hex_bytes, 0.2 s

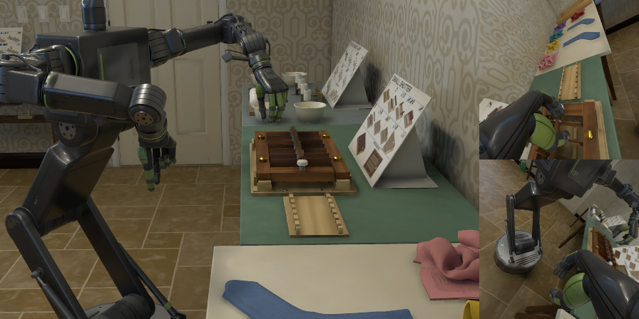R -202 437 1240, 0 100 0, -3 0 100, 26, tips 15 26 124, 23 68 126, 7 67 125, -10 41 66, -21 39 60. L 77 396 1680, -1 100 0, -52 -1 85, 31, tips 15 -24 125, 24 -70 126, 6 -70 125, -10 -40 66, -21 -39 59. Base. Camera 588, -1 30 95, 100 2 0

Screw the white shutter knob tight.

done
